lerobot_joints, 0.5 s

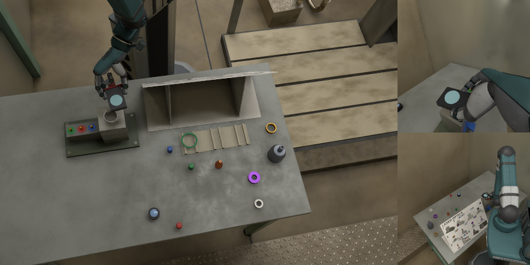R joints 80 52 145 -69 54, 164 -392 229, 55 -32 -77, -51 -86 0, 29, tips 15 16 124, 15 75 125, 6 45 63. Torso joints 919. Base. Camera 647 -678 1296, -18 32 -93, 75 65 8
{"j1.pos": 80.2, "j2.pos": 52.2, "j3.pos": 144.6, "j4.pos": -68.9, "j5.pos": 54.1, "grip.pos": 30, "thumb_x.pos": 15.3, "thumb_y.pos": 15.7, "thumb_z.pos": 124.4, "index_x.pos": 15.4, "index_y.pos": 75.1, "index_z.pos": 125.3, "middle_x.pos": 6.2, "middle_y.pos": 44.8, "middle_z.pos": 62.6, "t1.pos": 918.6, "forward.pos": 0.0, "left.pos": 0.0, "turn_left.pos": 0.0}

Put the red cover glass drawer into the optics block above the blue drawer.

{"j1.pos": 90.2, "j2.pos": 76.1, "j3.pos": 136.5, "j4.pos": -84.5, "j5.pos": 54.1, "grip.pos": 14, "thumb_x.pos": 17.6, "thumb_y.pos": 32.3, "thumb_z.pos": 121.8, "index_x.pos": 16.7, "index_y.pos": 59.2, "index_z.pos": 122.2, "middle_x.pos": 6.2, "middle_y.pos": 44.8, "middle_z.pos": 62.5, "t1.pos": 918.7, "forward.pos": -0.1, "left.pos": 0.0, "turn_left.pos": 0.0}
